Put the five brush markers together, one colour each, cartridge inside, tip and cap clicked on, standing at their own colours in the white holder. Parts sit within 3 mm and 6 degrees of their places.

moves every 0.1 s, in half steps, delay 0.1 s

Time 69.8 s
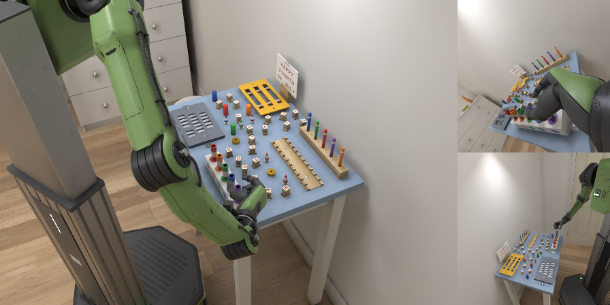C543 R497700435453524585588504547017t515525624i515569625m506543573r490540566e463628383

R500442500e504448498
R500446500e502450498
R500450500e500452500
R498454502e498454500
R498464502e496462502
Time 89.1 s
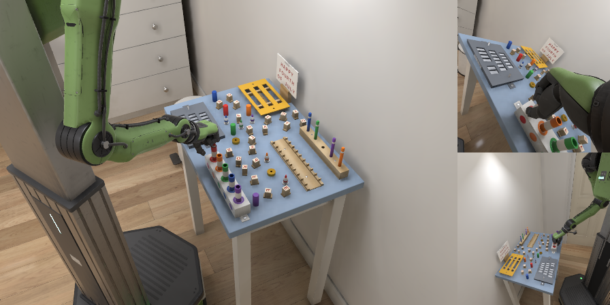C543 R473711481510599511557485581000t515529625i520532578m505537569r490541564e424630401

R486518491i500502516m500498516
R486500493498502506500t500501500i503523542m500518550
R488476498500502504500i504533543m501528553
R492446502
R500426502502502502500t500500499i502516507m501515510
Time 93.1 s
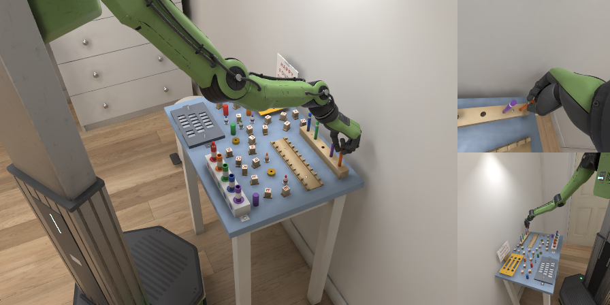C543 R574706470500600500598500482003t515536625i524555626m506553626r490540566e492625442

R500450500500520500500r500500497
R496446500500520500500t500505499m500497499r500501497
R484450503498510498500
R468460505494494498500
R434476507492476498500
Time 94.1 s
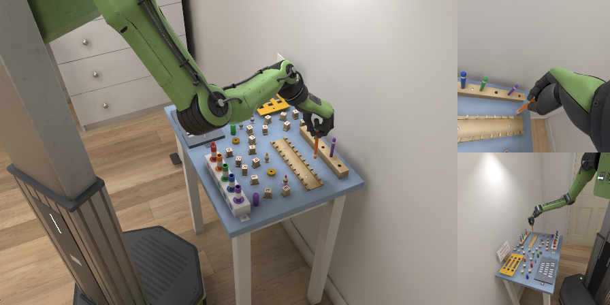C543 R551689471505600493600495500001t515538624i524556626m506554625r490541561e480626416

R386490505498450502500
R386488503500450502500
R386488501500450502500
R384486499500448504500t502505499
R384486499500450504500
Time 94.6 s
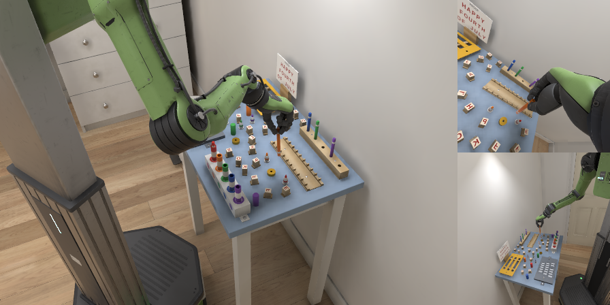C543 R523686471507600495590496543001t515538624i524556626m506554625r490541561e471619396

R386486497502452504500
R386484493504454504500
R386482491504456504500
R394484488504462504500
R412488488504470504500
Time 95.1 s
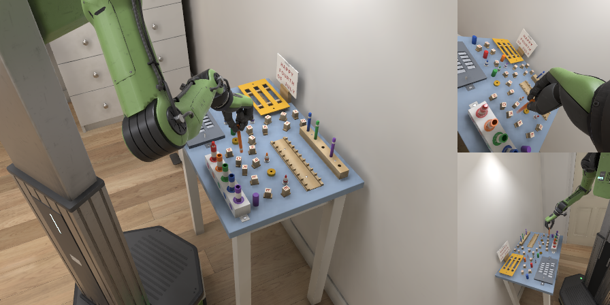C543 R495681470506600498565497576001t516538625i524556626m506553625r490541561e462610383

R446496490504484504500
R478504495
R498508498
R502506500500502500500
R502504500
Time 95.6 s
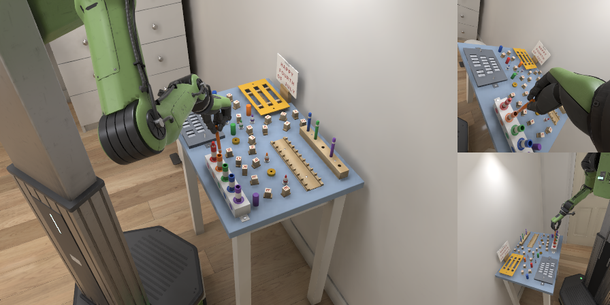C543 R483681468504600501555497584001t516538625i524556626m506553625r490541561e456607379

hold
Rt500505498
hold
hold
R504504498500518508500
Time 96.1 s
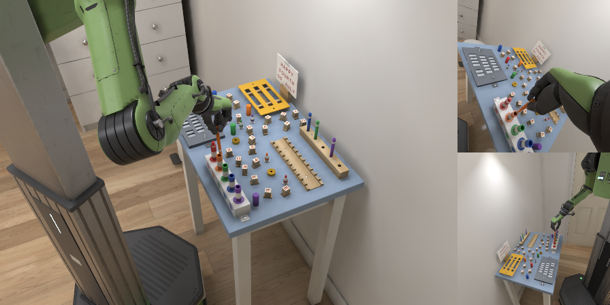C543 R483681468504600501555497583001t516538624i524556626m506553625r490541561e455608379

R506508496501532514500
R504508498502526512500
R502506500
R500506500500502500500
R500508500500502500500
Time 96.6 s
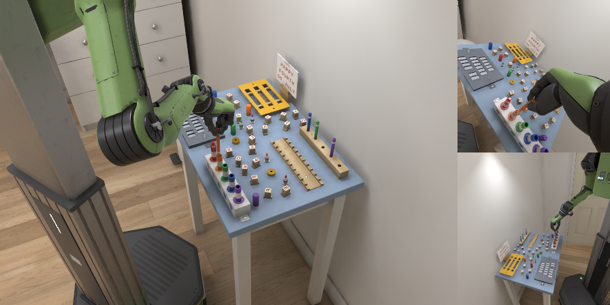C543 R484683468497600502568501574001t516538624i524556626m506553625r490541561e454610380

R500512500
R500516500
R498514498
Ri499496499m500500501
hold
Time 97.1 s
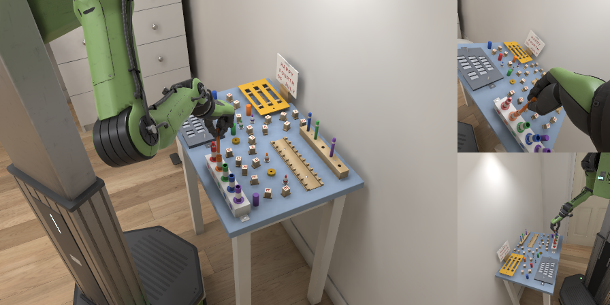C543 R484685468497600502568500573000t516539624i524556626m506552624r490541561e452611381

hold
R502494498
R500484498498498500500
R500480498
R500484500500498500500
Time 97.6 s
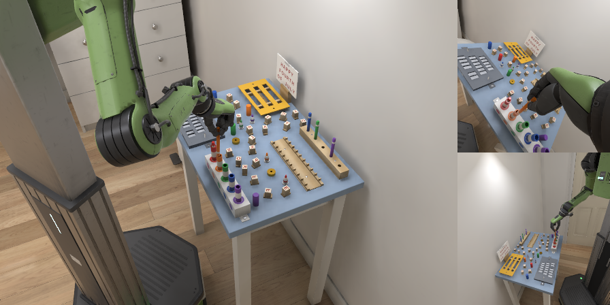C543 R484683468497600501568501573000t516539624i524557626m506552626r490541561e453610381

R500490500
hold
hold
hold
hold
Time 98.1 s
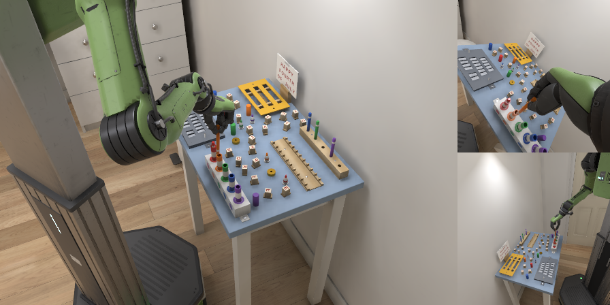C543 R484681468497600501567501574000t516539624i524557626m506552626r490541561e456608380

hold
hold
hold
hold
hold
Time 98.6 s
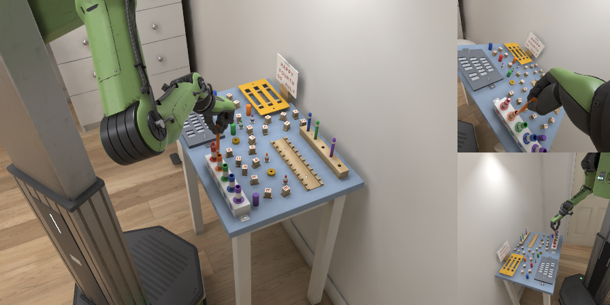C543 R484681468497600501567501574000t516539624i524557626m506552626r490541561e456608380

hold
hold
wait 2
R498504498506484496500t500503499i499495498
R498510496512468492500
R498512494512468492500
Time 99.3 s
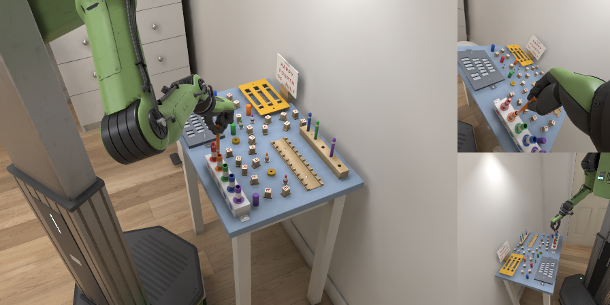C543 R484682468499600504562498578000t516539624i524556626m506552626r490541561e456607379

R498508496508478494500
R498504500
R498504502502498498500
hold
hold
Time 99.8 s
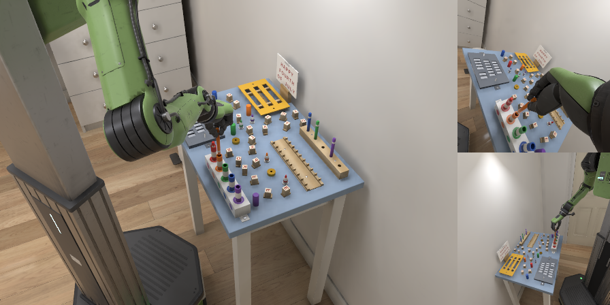C543 R483683467501600509551491586000t515539624i524556626m506552626r490541561e459603377

hold
R502502502496506500500
R500504504494510500500
R498506504494510500500
R498510502
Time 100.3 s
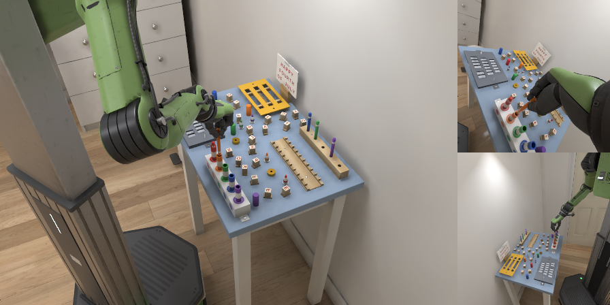C543 R484684467502600507555493583000t515539624i524556626m506552626r490541561e456606378

R500514500498504500500
R500518500500504500500
hold
R500508498
hold
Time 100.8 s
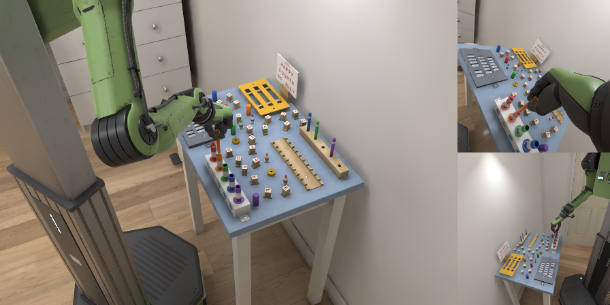C543 R483687468502600506557493582000t515538624i524555625m506552625r490541561e452610380

hold
R500500500500500500500
hold
hold
hold
R500500500
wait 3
R500502498t500503499i499497499
R500504496t500501500i500499500
R500506496t500499500i500501500m500501500
